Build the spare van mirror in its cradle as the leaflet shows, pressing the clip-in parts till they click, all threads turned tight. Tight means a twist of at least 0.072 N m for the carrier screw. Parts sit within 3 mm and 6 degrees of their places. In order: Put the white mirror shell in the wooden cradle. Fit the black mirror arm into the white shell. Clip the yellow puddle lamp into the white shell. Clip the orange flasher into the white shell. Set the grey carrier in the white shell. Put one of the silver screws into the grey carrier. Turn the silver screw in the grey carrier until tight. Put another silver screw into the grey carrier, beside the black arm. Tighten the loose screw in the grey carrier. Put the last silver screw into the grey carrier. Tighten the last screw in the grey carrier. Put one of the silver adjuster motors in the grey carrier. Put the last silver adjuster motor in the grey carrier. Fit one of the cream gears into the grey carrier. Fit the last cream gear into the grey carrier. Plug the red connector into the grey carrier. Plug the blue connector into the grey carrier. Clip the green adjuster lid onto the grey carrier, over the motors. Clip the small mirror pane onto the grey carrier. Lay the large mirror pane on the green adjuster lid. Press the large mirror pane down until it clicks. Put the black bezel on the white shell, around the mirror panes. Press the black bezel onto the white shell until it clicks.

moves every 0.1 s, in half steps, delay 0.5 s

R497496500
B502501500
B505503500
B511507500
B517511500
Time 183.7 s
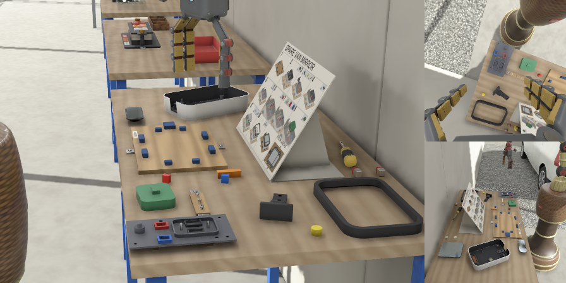C519 R500580564500600500446500584132e404469578

B523514500
B528517500
B532520500
B536523500
B539525500
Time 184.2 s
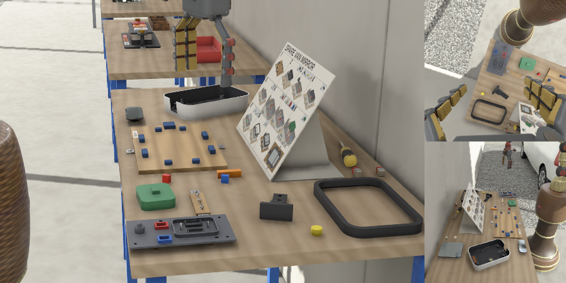C519 R502579570500600500446500584132e406469583

R494496500 B542526500
B544527500
B545528500
B545528499
B545528499
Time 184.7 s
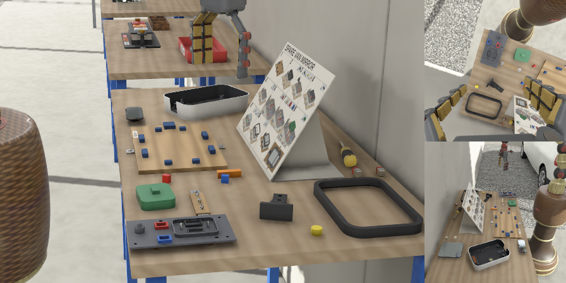C519 R510579586500600500446500584132e415469601

B543527500
B541526500
B538523500
B534521500
B530518500
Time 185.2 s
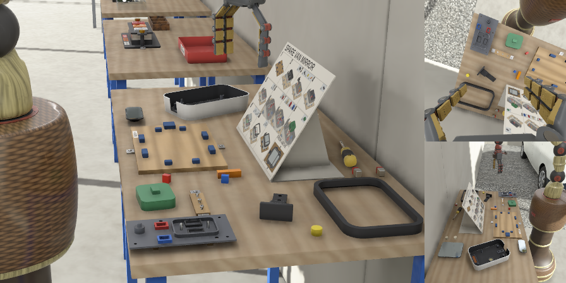C519 R521580610500600500446500584132e426469625

B525516500
B520513500
B514509500
B508505500
hold
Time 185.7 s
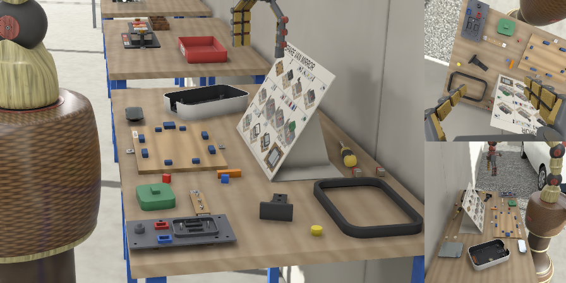C519 R531580630500600500446500584132e435469644

hold
hold
hold
hold
hold
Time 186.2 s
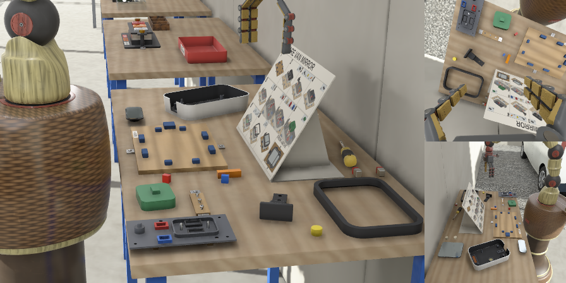C519 R534579637500600500446500584132e438469651

hold
hold
R494500513500500500460
R492504530500500500460
R486512559500500500460
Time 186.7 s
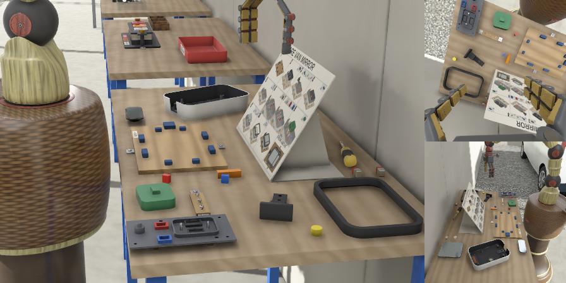C519 R534580637500600500446500584132e438469651

R482520582502500501500
R478526600503498500460
R475528605504498501460
R476526608504500501460
R476526608503500503460
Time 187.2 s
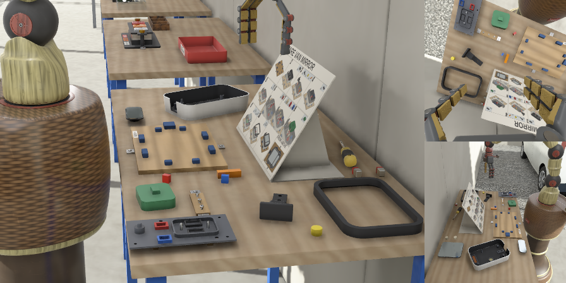C519 R533581643499600500446500584127e438469653

R476528608504500501460
R477528610504500501460
R477526610504500501460
R477526610
R476528608504498501500
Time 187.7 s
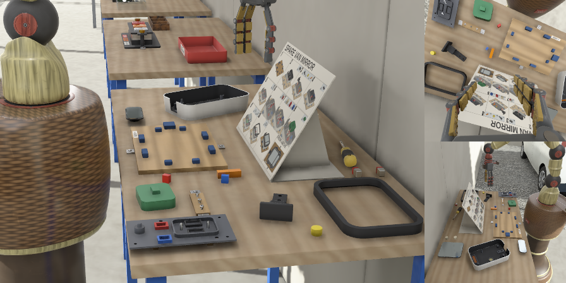C519 R528589669498600501446498584092e437469661

R476528608504498501460
R478528608504498501460
R478528608504500501460
R478528608504500501467
R478528608504500501500
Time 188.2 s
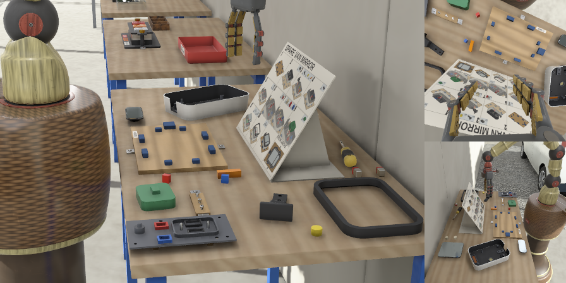C519 R522597700497600503446496584078e439471671

R478526608
R478528608504498501500
R478528608
R480528606504500501500
R480526606504500501500
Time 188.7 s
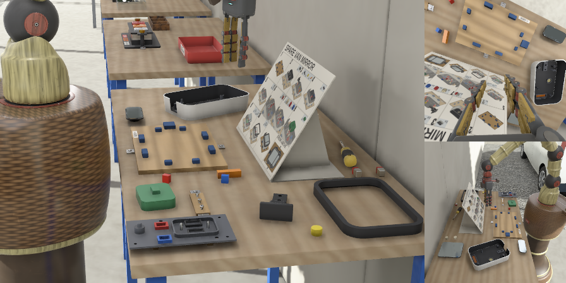C519 R518605726496600505445494583038e443476683

R480526606506500502500
R480526604
R483526596
R485520579506500500500
R489514559
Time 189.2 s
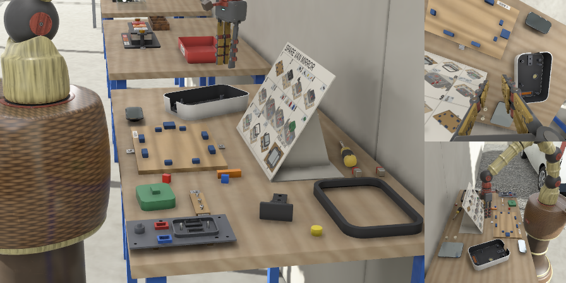C519 R512613756495600506445492583032e446483697

R493506536
R496504523
R498500514
R498500509502498501500
hold
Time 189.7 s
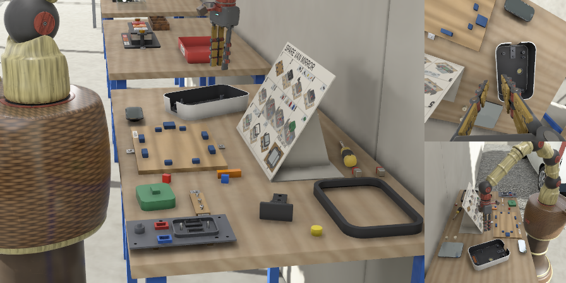C519 R508619777494599508445490583032e448491710

hold
hold
hold
hold
R498496496
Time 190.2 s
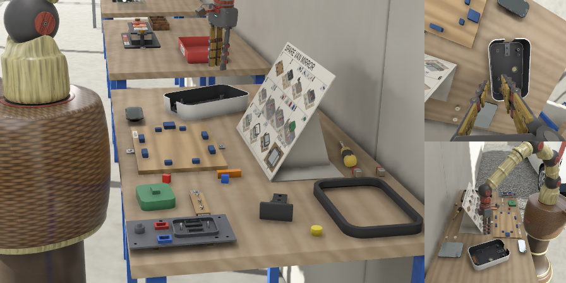C519 R507620781493599509444489582032e449493712

R500494494
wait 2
R498496496
hold
R498498496
R500508497e506520508
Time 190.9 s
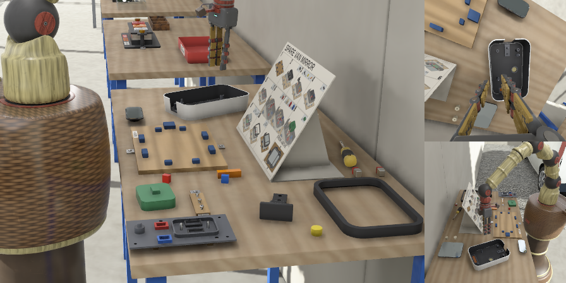C519 R507620781494599509444489582032e449493712

R500524497e506536508
R498542496e508550509
R500548497e509554511
R500540497e508550509
R500534497e506546508
R498528496e505544507
R497532497e505546507
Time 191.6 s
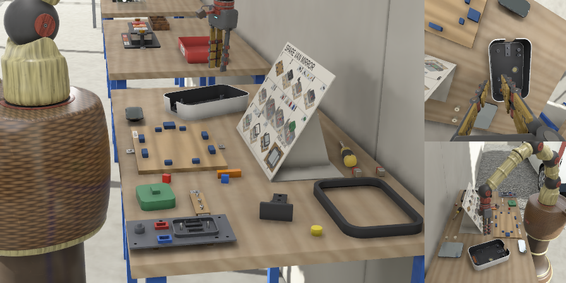C519 R507624780493599509444489582032e449497712

R498536499e506548508
R500536497e506546508
R500528497e506542505
R500514497e503534503
hold
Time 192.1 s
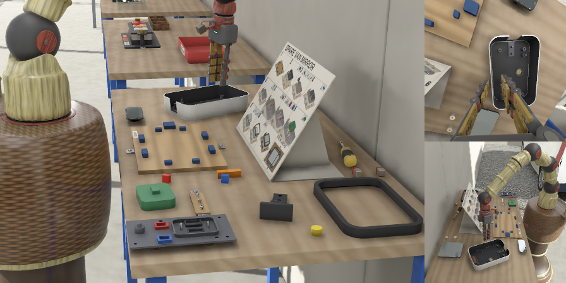C519 R507634780493599509444489582032e449507712

R500494497
hold
hold
R503508497
R505518497
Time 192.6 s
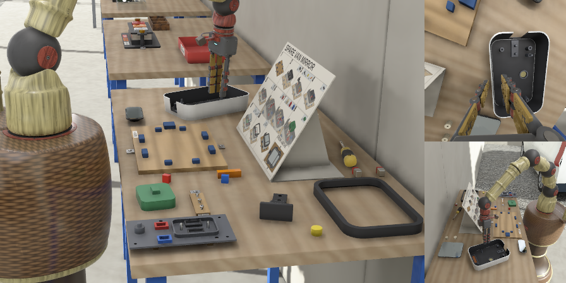C519 R507642781493599509444489582032e449514712

R507536495500498500500
R507546495501498498500
R502542494
R501526496
R500510497
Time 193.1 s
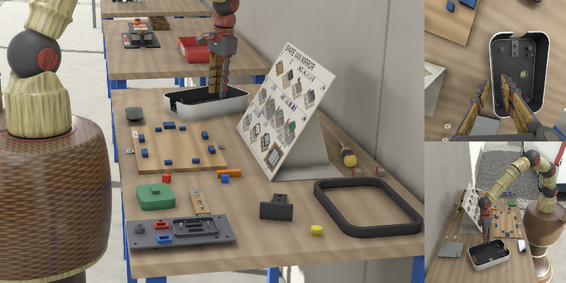C519 R508643780493599509444489582032e450515713

hold
hold
R500496497500500500468
hold
hold
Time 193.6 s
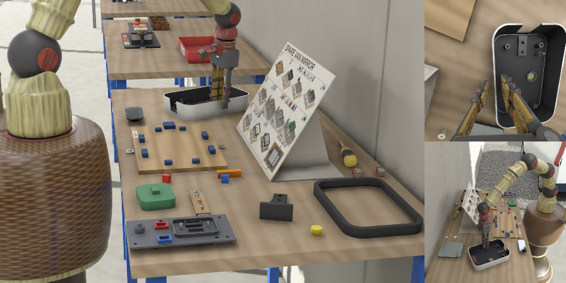C519 R509652780494599509443489582032e452520715

hold
hold
hold
hold
hold
hold
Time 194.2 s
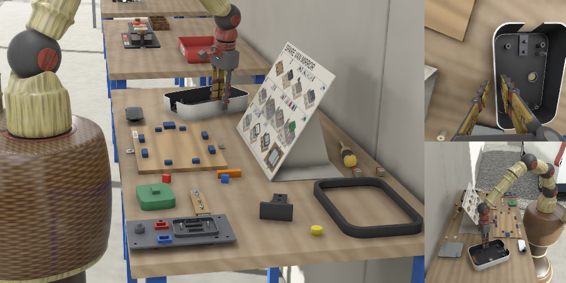C519 R509653780494599509443489582020e453520715

hold
hold
hold
hold
hold
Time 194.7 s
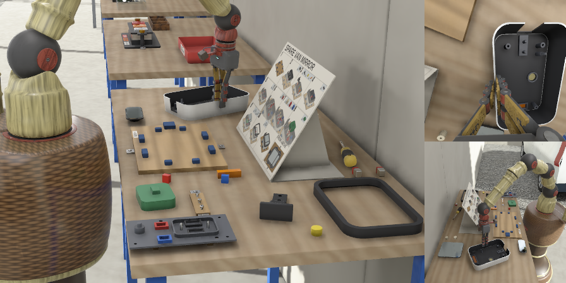C519 R509653780494599509443489582002e453520715

R497484497
R497468497
R497438495500502500500
R494418489502504501500
R483410477502514501500
R470420461502526501500
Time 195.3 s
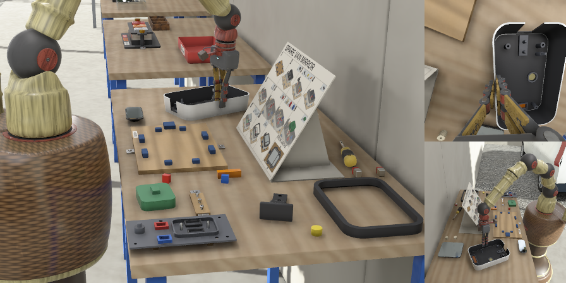C519 R509652780494599509443489582002e452520715

R456440447502538501500
R447460436502546501500
R441478428500550503500
R441484428500552503500
R439490427500552503500
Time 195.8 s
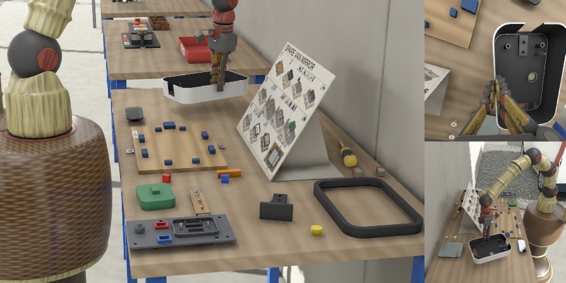C519 R506635776495599510452489587002e445508707

R441488428500550503500
R439488427500550503500
R441486428502552501500
R439488427500552500500
R441488428499550502500
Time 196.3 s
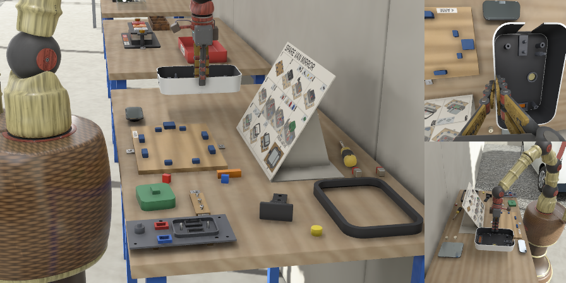C519 R491630759500599512494488599002e431496693

R448490434500546503500
R457494439502542501500
R467506434502540501500
R472516426500542500500
R473524418500546500500
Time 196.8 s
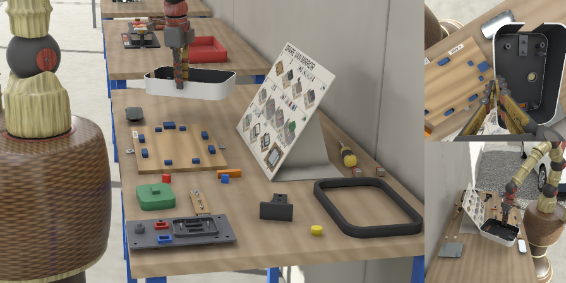C519 R476628741505599510539488591002e416488680

R471524417500548500500
R471524414500550500500
R471524414500550500500
R471524414500548500500
R472524416498546499500
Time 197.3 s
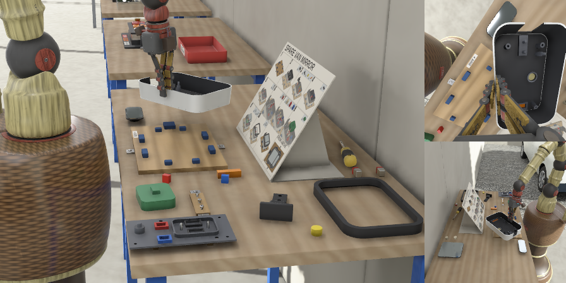C519 R467631724508599508571489569002e407486670

R476524427498540499500
R482524445498532499500
R490522468500518497500
R496520483498508499500
R500514494
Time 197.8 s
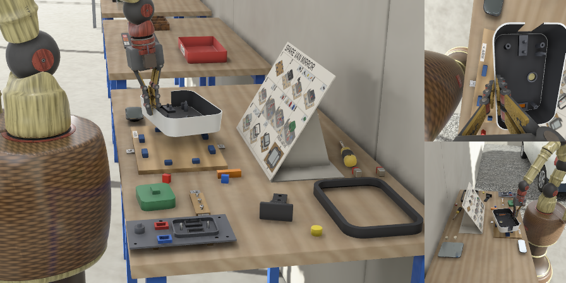C519 R459638703510599504594489532002e401486663

R500508497
R498502496501500498500
hold
hold
hold
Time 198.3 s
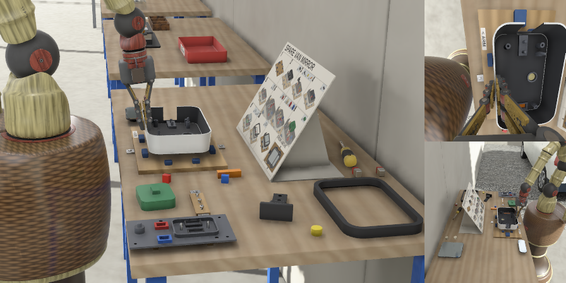C519 R457644695511599501598489517002e403487663

hold
hold
R500496500
R500496500501500496500
hold
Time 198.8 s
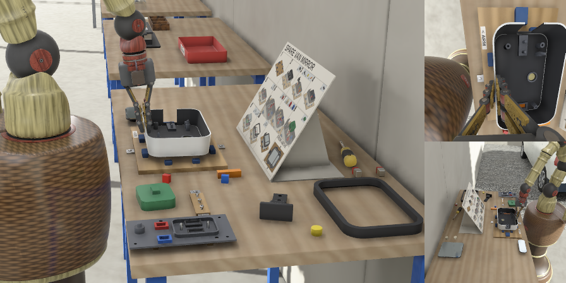C519 R457645695511599502598489517002e403488664

R500496497501500498500
hold
hold
hold
hold
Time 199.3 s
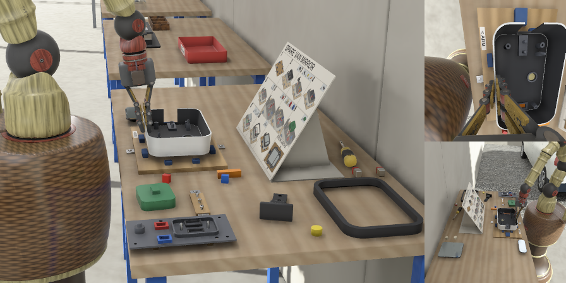C519 R457645695512599502598488517002e403488664

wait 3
R501500493500500497500
R501504490
R499508492
R500512494
R500514497
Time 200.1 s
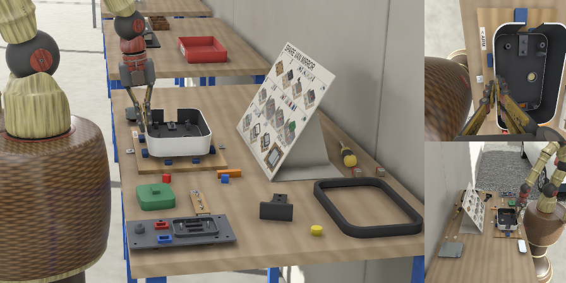C519 R457645695511599502598489517002e403488664

R500512497
R500506497
R500504497
hold
R500502497501498498500
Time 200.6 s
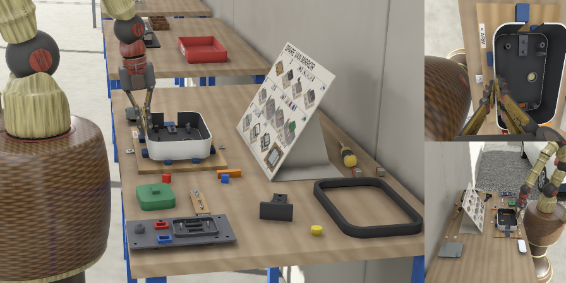C519 R457649694512599501598488517002e406489665

hold
hold
R500500497501500498500
R500500497500500500514
hold
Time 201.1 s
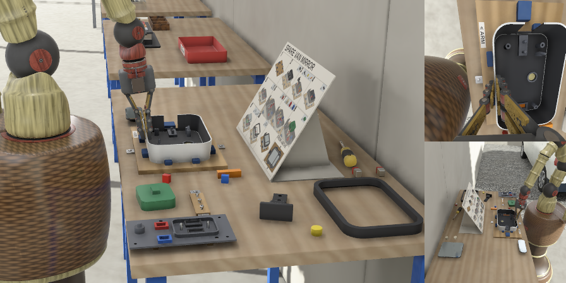C519 R457650694512599502598488517002e407489666

hold
hold
hold
hold
R497496497
hold
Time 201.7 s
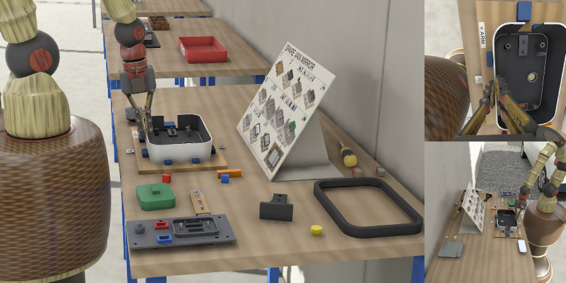C519 R458650694512599502598488518003e407489666

hold
hold
R500484497
R500466497
R504436493
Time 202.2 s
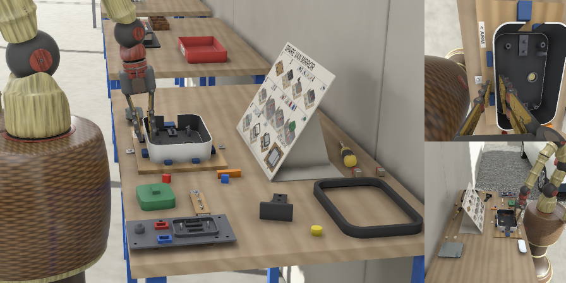C519 R457650694512599502598488518020e407489666

R512416484500502500536
R534418461502504501500
R553440435500508503500
R570470418499508504500
R577494410496508505500
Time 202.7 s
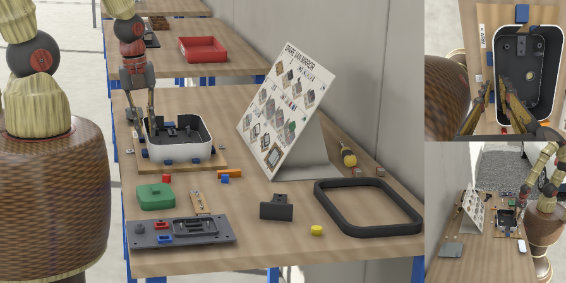C519 R457644694512599502598488518020e401487662

R579508407497510503500
R579510405497510503500
R576508405499510502500
R575508404497510500500
R575510406496510502500
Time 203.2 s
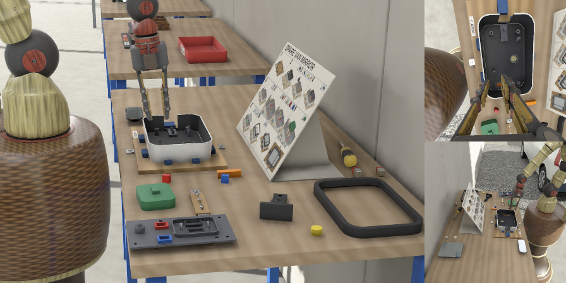C519 R471631678510599502599490513039e397484659

R577510408496508502500
R577510408496508502500
R575510406499510502500
R577508408499510502500
R577508408499510502500
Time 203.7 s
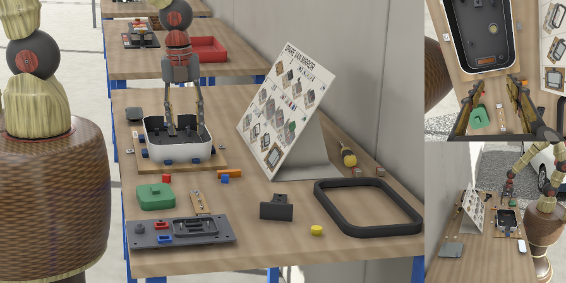C519 R492635653506600501600494503056e416487657

R575508409496508502500
R574510411496508502500
R574510411499510502500
R575510409499510502500
R574510408499508502500
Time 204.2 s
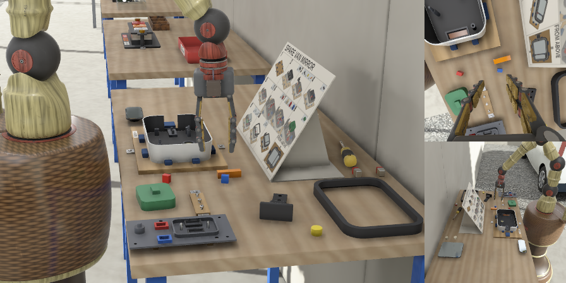C519 R512637630504600501600497496056e436493648

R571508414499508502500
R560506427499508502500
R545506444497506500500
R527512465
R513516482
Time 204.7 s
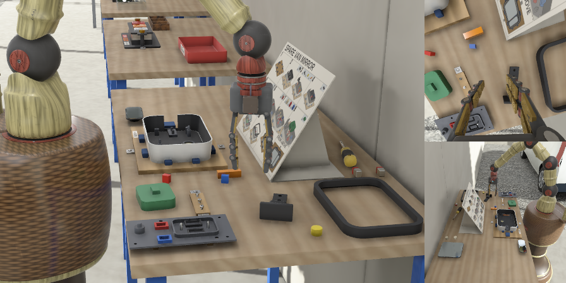C519 R531640607500600501599500488056e453503636

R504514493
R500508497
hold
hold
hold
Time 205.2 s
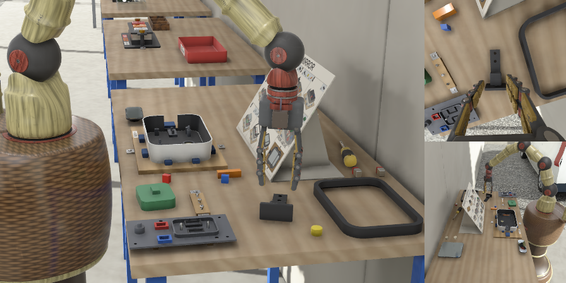C519 R540643597499600500599501485056e462512629

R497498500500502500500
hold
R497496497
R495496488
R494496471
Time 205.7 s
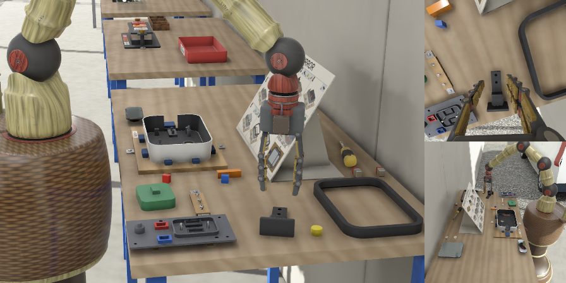C519 R541645596500600500599500485056e463512629

R491498455501498498500
R492496451
R492496457
R495496469
R494498479
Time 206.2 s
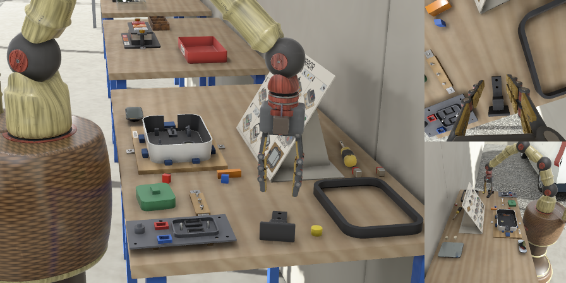C519 R540645592500600500599500484056e463513627

R495496488
R497496492
R497496495
hold
hold
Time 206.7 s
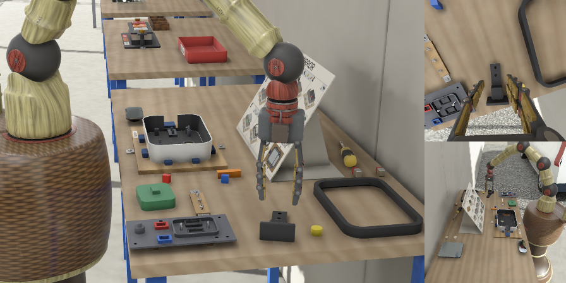C519 R539645583500600501599500485056e463515622

hold
hold
hold
R495494503
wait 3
R496498489500498500500
R495496478
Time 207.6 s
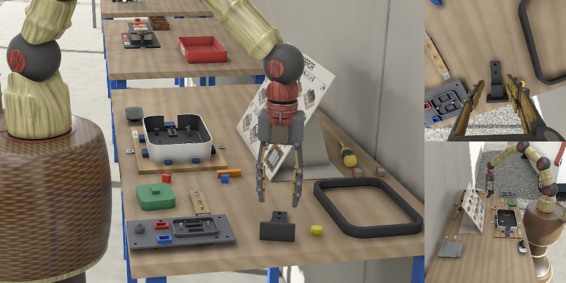C519 R539645582500600500599500485056e463515622

R496496468498498499500
R496494465498498499500
R495496469
R495496478500498500500
R496496486
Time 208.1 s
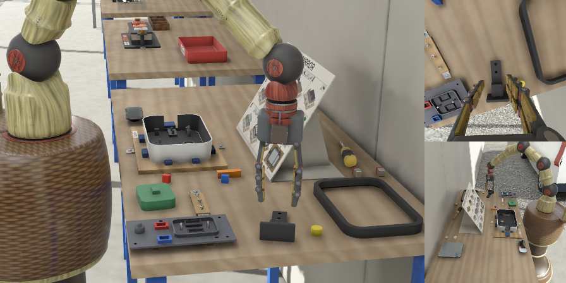C519 R538645580500600500599500486056e463515621

R498494493
R497496497
hold
R497496500
hold
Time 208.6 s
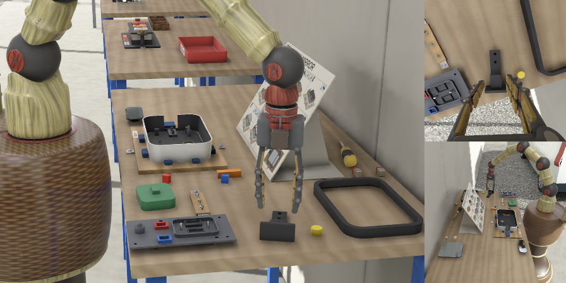C519 R538645573500600500599500487056e463516618

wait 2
R497508500
R497522500
R498540499
R500550497499500502500
R497546500
R497532500
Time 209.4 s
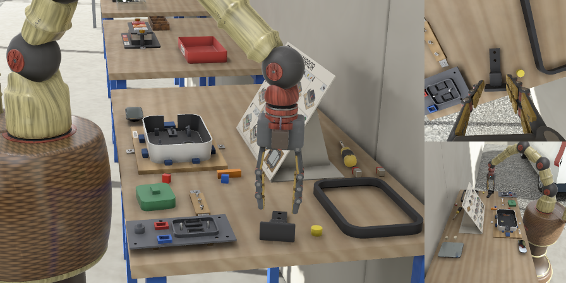C519 R538645573500600500599500487056e463517617

R497512500
hold
hold
R497494500500500500471
hold
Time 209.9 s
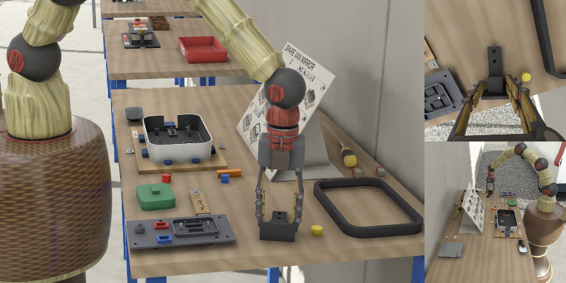C519 R538657572499600500599501487056e467523615

hold
hold
hold
hold
hold
hold
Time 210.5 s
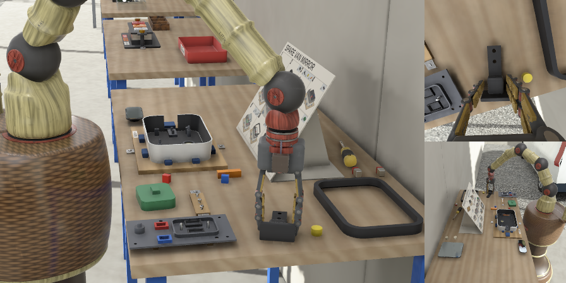C519 R538657572499600499599501487056e467523615

hold
hold
hold
hold
hold
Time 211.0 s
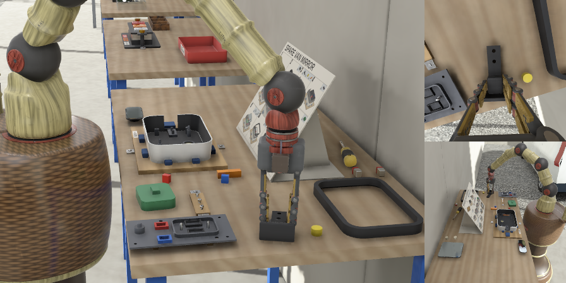C519 R538657572499600499599501487037e467523615

hold
R499484502
R499466502
R496436505500498497500
R491414513500492500500
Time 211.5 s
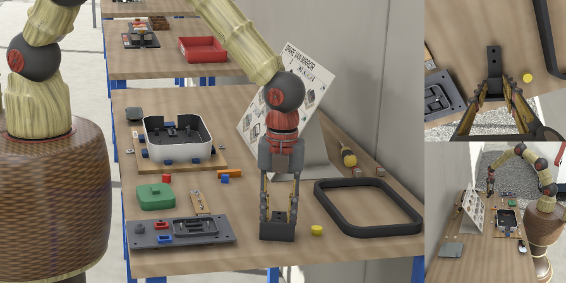C519 R538657572499600499599501487037e467523615

R482408537500478500500
R472420563500462500500
R461448585500448500500
R457472600502440501500
R453492604500438503500
R454494606502436501500
